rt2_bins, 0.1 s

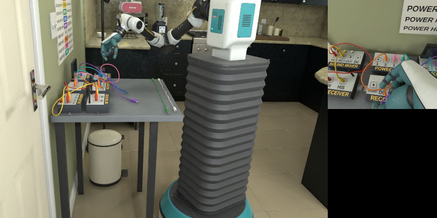R 478 -336 1049, 13 58 -81, 81 -53 -25, 17, tips 15 24 124, 15 69 126, 7 43 74, -10 41 66, -21 39 59. Base. Camera 1068 1096 1338, -52 -79 -34, -85 53 6

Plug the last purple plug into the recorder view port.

0 129 128 128 128 128 128 211 128 128 128 128 128 128 128 128 128 128 128 128 128 128 128 128 128 130
